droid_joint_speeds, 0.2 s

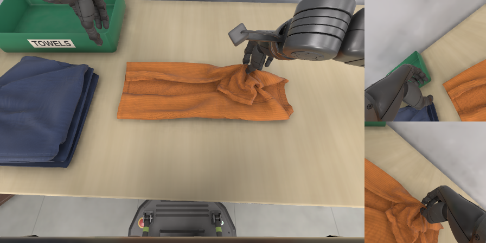R joints 103 54 -90 127 56 -82 79, 480 -179 63, 0 0 -100, 100 -4 0, 0, tips 18 44 122, 23 59 126, 3 55 124, -13 51 122, -28 54 110. L joints 128 51 -104 118 74 -75 71, 511 187 151, 0 0 -100, -100 -2 0, 39, tips 15 -20 124, 21 -74 125, 4 -74 125, -13 -75 122, -27 -76 110. Torso joints 174. Base. Head 0 54. Camera 149 0 433, 43 0 -90, 0 -100 0

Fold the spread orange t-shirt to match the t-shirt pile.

[-0.02, -0.05, 0.02, -0.18, 0.01, 0.07, -0.11, 1.00, 0.000, 0.000, 0.000, 0.000, 0.000, 0.000, -0.001, -0.005, -0.002, 0.000, 0.000, 0.000, 0.000, 0.000, 0.000, 0.00, 0.00, 0.00, 0.00, 0.00, 0.00, 0.00, 0.59, 0.000, 0.000, 0.000, 0.000, 0.000, 0.000, 0.000, 0.000, 0.000, 0.000, 0.000, 0.000, 0.000, 0.000, 0.000, 0.000, 0.000, 0.000, 0.00, 0.00, 0.00]
